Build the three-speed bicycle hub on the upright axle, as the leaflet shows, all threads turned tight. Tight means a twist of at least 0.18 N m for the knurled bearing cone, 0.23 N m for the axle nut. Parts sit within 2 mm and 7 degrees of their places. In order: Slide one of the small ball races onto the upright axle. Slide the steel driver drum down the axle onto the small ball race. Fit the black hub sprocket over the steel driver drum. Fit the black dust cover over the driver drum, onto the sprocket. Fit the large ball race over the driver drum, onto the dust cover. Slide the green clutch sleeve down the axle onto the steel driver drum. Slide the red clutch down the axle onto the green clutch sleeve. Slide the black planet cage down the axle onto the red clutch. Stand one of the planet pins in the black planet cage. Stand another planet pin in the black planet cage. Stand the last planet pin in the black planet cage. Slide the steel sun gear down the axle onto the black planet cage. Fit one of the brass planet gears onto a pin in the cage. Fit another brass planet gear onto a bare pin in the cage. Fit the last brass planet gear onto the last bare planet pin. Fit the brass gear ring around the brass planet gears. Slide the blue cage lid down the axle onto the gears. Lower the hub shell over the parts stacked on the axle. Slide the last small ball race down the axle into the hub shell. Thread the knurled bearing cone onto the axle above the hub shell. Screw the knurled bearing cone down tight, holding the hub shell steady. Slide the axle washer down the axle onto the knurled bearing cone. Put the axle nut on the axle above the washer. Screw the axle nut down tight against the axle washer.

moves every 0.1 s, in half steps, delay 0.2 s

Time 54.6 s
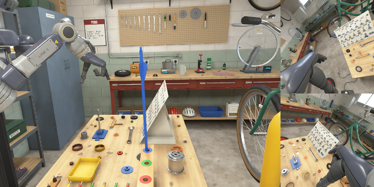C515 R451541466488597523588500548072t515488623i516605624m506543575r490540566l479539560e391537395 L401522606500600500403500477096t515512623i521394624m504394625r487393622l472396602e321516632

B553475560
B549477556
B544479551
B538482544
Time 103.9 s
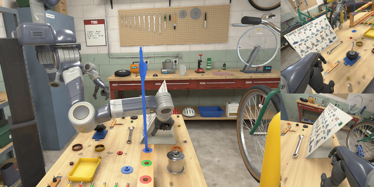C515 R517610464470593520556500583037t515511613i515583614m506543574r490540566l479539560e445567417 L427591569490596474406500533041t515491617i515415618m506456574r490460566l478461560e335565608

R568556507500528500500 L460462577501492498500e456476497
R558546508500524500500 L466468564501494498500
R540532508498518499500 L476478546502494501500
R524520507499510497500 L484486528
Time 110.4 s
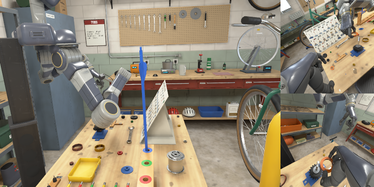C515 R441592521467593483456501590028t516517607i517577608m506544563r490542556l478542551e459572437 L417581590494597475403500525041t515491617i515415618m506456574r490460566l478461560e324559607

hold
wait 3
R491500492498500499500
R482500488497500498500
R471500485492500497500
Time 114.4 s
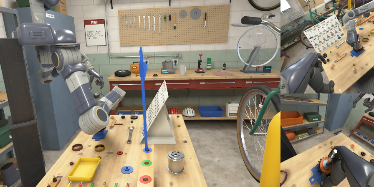C515 R433618517469592476457509590038t515510614i515584615m506544569r490541562l478540556e448577432 L417581590494597475403500525041t515491617i515415618m506456574r490460566l478461560e324559607

R525472510r500500502
R539470517501502498500m500500501r500500502
R549474521501510498500l501500501
R552480523503520499500t500503496i500496494l501499501
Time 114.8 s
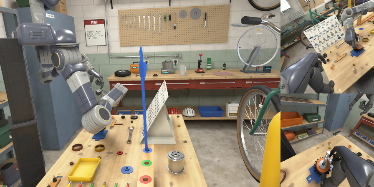C515 R437614519469592477457508590038t515510614i515583615m506544574r490540565l478540558e451577434 L417581590494597475403500525041t515491617i515415618m506456574r490460566l478461560e324559607

R551488525503526499500t501512493i501488493
R550496526504532498500t501512493e501500503
R546504531504534498500t501510496i501490498e497504505
R546508536504534498500t501503498i501494499e495508511
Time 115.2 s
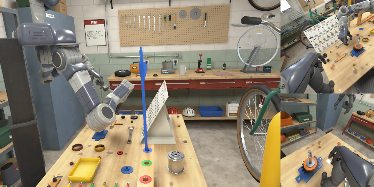C515 R449610525467593483472507596027t516517609i516575609m506544574r490540566l479539559e454576437 L417581590494597475403500525041t515491617i515415618m506456574r490460566l478461560e324559607

R542512541504534498500e494512515
R539516543504534498500e495512518
R535520545502534497500t500501500i500499500
R536522544503536495500t500503500
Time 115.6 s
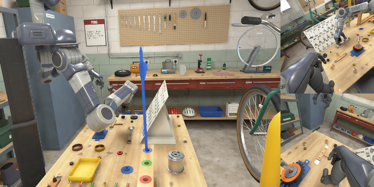C515 R460613536465593496501505600018t517523606i517568607m506544574r490540566l479539559e453578440 L417581590494597475403500525041t515491617i515415618m506456574r490460566l478461560e324559607

R536524544503536495500t500503500
R537526542502534497500t500500499i500498500
R535530541502534497500t500503499i501495499m500500499r500500498l500501499
R536532539503534495500t500501500i500499500m500500501r500500499l500501500
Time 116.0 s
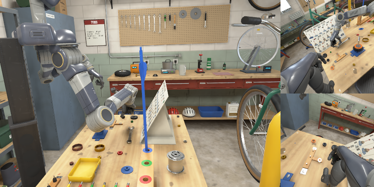C515 R467618545467594505525503597015t517525606i517567608m506544574r490540566l479539559e452581444 L417581590494597475403500525041t515491617i515415618m506456574r490460566l478461560e324559607

R536530536503532495500t501505500i501497499m500500499r500500498l500500499
R532528531502530497500t500500501i499503501m500500501r500500501l500500501
R523524523501524496500
R514516515501516496500l500500501
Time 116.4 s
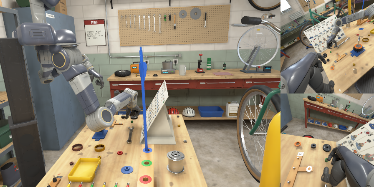C515 R476625554471595514548501588011t517528606i518564607m506543573r490540565l479539559e450583450 L417581590494597475403500525041t515491617i515415618m506456574r490460566l478461560e324559607

R507506504501508498500t500499500i500501500
hold
hold
R498498499
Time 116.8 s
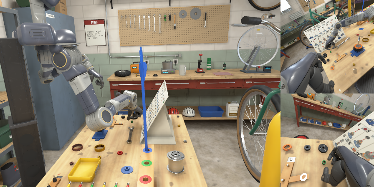C515 R479628557474595517557500583013t517527606i517567608m506543574r490540566l478539559e449585454 L417581590494597475403500525041t515491617i515415618m506456574r490460566l478461560e324559607

R500500500
R499504504
R499510509
R500518514e513496509
R499524519e515494513
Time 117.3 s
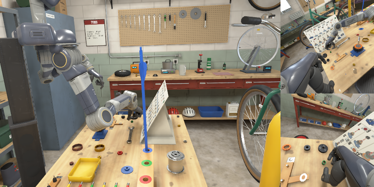C515 R479628558474595517556500583013t517527606i517567608m506543574r490540566l478539559e449585454 L417581590494597475403500525041t515491617i515415618m506456574r490460566l478461560e324559607

R498526513
R498524506
R499520502
R498516499
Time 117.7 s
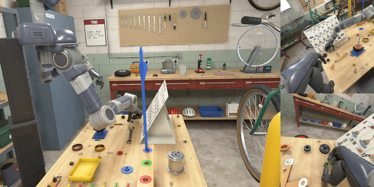C515 R479634562474595517556500583013t517527606i517567608m506543574r490540566l478539559e451584457 L417581590494597475403500525041t515491617i515415618m506456574r490460566l478461560e324559607

hold
hold
Rt500504500i500496500
Ri500495500
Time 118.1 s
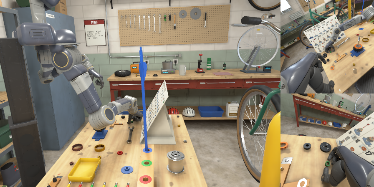C515 R479637562474595517556500583013t517527606i517567608m506543574r490540566l478539559e451584457 L417581590494597475403500525041t515491617i515415618m506456574r490460566l478461560e324559607

Rt501504500
Ri501495500
Rt500502500i500495500
Rt500502500i501495500
Rt500499500i500499500
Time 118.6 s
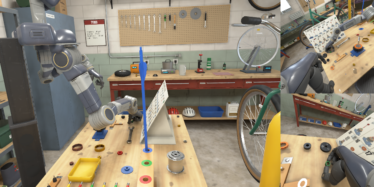C515 R479637562474595517556500583007t518531606i518562608m506543574r490540566l478539559e451584457 L417581590494597475403500525041t515491617i515415618m506456574r490460566l478461560e324559607

Rt500502499i500497498m500500499r500500499l500500499
Rt501505497i501495496m500500497r500500497l501500497
Rt500507497i501493496
Rt500504498i501495497m500500497r500500497
Rt500503499i501495499m500500497r500500497l501500498
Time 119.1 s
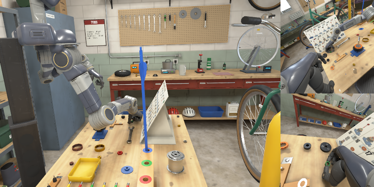C515 R479637562474595517556500583005t518532606i518560608m506543573r490540565l478539558e451584457 L417581590494597475403500525041t515491617i515415618m506456574r490460566l478461560e324559607

Rt500502499i501496499m500500497l500500498
Rm500500497r500500497l500500498
Rm500500497l500501498
Rm500500497r500501498
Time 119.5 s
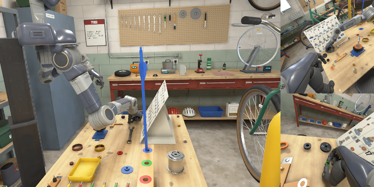C515 R479637562474595517556500583004t518532606i518560608m506544569r490540561l479539555e451584457 L417581590494597475403500525041t515491617i515415618m506456574r490460566l478461560e324559607

R498490499
R498480496
R494472491500494500500
R484466484500488500500m500501500r500501499l500501499
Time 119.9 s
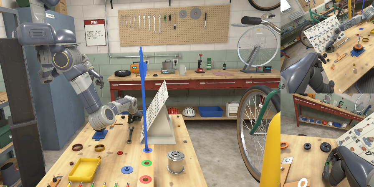C515 R479635562474595517556500583004t518533606i519560608m506544566r490541559l479540553e451584457 L417581590494597475403500525041t515491617i515415618m506456574r490460566l478461560e324559607

R473460472500480500500
R463454463500470500500e507490468
R456450458500464500500i500495498r499501499e512486465
R452448453500464500500t500503498i501494497m500500499e512486465
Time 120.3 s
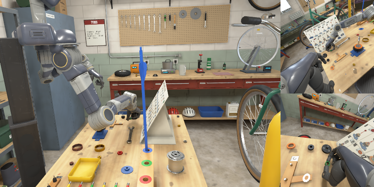C515 R475629559473595515549500587004t518533606i519560608m506544565r490541558l479541553e450584454 L417581590494597475403500525041t515491617i515415618m506456574r490460566l478461560e324559607

R450450449500462500500t500504498i501493497m500500498r499501499l500500499
R449452446499462502500t500505498i502493496r500501498
R445454446499462502500i502492496
R443454445499462502500t500507497
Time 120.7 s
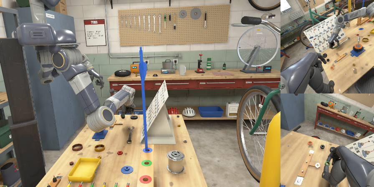C515 R465618549471595508524499597004t518533606i518560608m506544565r490542558l478541552e452581446 L417581590494597475403500525041t515491617i515415618m506456574r490460566l478461560e324559607

R444454443499462502500m500501499
R446454444499462502500e513478470
R445454446499462502500i500491495e517476475
R447454447499462502500e516478480
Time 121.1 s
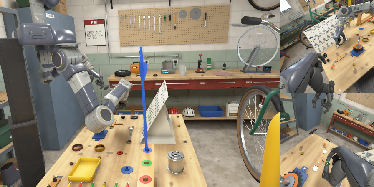C515 R452606535470595498492500600005t518533606i520560608m506545563r490543556l478541551e453577437 L417581590494597475403500525041t515491617i515415618m506456574r490460566l478461560e324559607

R450456449499464502500e516480484
R455460455500468500500e517482490
R466470468500478500500
R479480478499486502500
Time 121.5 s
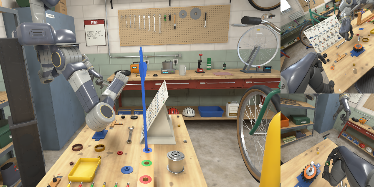C515 R442598525471595491468500595005t518533606i518560608m506545563r490543556l478541551e455574434 L417581590494597475403500525041t515491617i515415618m506456574r490460566l478461560e324558607

R489490488499492502500t500505497i501493496l500501499
Rt500503498i501495497
Rt500502499i501496498m500499501l501500500
Rr500500501l501499501
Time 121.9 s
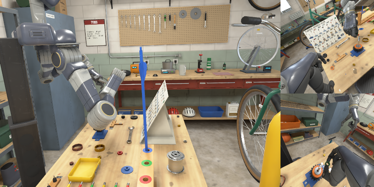C515 R437593520472595487457500590005t518533606i518560608m506545563r490543556l478542551e456572433 L417581590494597475403500525041t515491617i515415618m506456574r490460566l478461560e324559607

Rm500499502
R492500494499500502500r500500502l500499501
R486502493
R482504490496500502500
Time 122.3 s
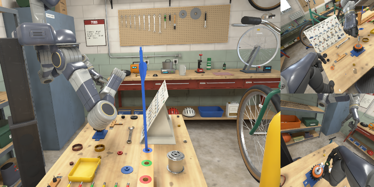C515 R437593520472595487457500590005t518532606i518560608m506544564r490543557l479541552e456572433 L417581590494597475403500525041t515491617i515415618m506456574r490460566l478461560e324559607

R482504490
R488506492499500502500
R495508497
R498508499
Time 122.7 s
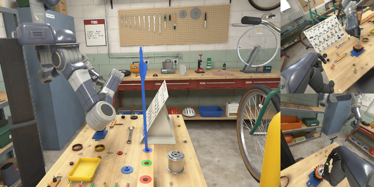C515 R434594518471594485457501590004t518532606i518560608m506544565r490543558l478541552e455572432 L417581590494597475403500525041t515491617i515415618m506456574r490460566l478461560e324559607

R498508499
R498508499
R498508499
hold
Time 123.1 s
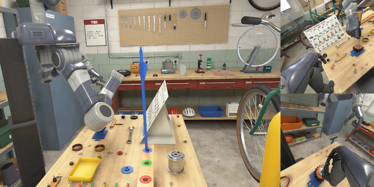C515 R433596518470594485457501590004t518532606i518560608m506544565r490543558l478541552e454573431 L417581590494597475403500525041t515491617i515415618m506456574r490460566l478461560e324559607

R499502497
hold
hold
R498508499
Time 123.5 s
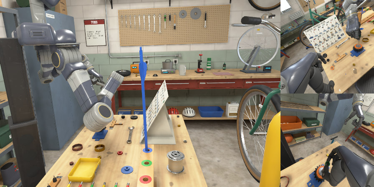C515 R433597518470594485457501590004t518532606i518560608m506544565r490543558l478541552e453573431 L417581590494597475403500525041t515491617i515415618m506456574r490460566l478461560e324559607

R498520499
R498536499
R498550499
R499560497
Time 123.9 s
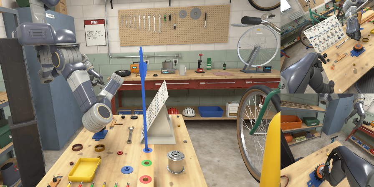C515 R433600518470594485457501590004t518532606i518560608m506544565r490543558l478541552e452574431 L417581590494597475403500525041t515491617i515415618m506456574r490460566l478461560e324559607

R499562497i501495497
R498552499t500503498i501494497r500500499
R498536499t500504498m500501499l500501499
R499522497r500500498
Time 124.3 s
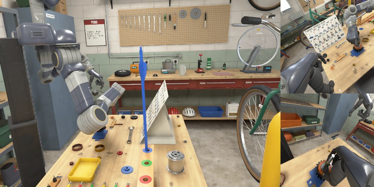C515 R433615518470594485457501590004t518532606i518560608m506544565r490543558l478541552e447575429 L417581590494597475403500525041t515491617i515415618m506456574r490460566l478461560e324559607

R499514497t499502499i500497498m500500499r500500499
Rt500501500i500499500m500499500r500500501l500500501
Rt500499500i500501500m500499501r500500501l500499501
Rt500497500i500502500
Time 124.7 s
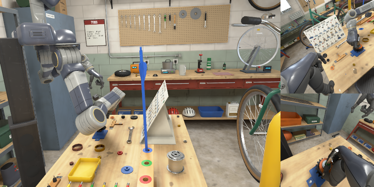C515 R433618518470594485457501590005t518532606i518560608m506545564r490543557l478542551e446576428 L417581590494597475403500525041t515491617i515415618m506456574r490460566l478461560e324559607

Rt500496501i500503500
Rt500495501i500504500
Rt499497500i499505500m500500504r500498503l501500502
Rm500500506r500498504l502498503
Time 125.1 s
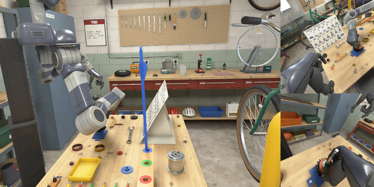C515 R433618518470594485457501590010t518529607i518563608m506544565r490543558l478541552e446576428 L417581590494597475403500525041t515491617i515415618m506456574r490460566l478461560e324559607

Rt499499499m500499507r500499503l501499505
Rm500500505r500500502
Rm500500504r500500502l500500503
Ri500501499
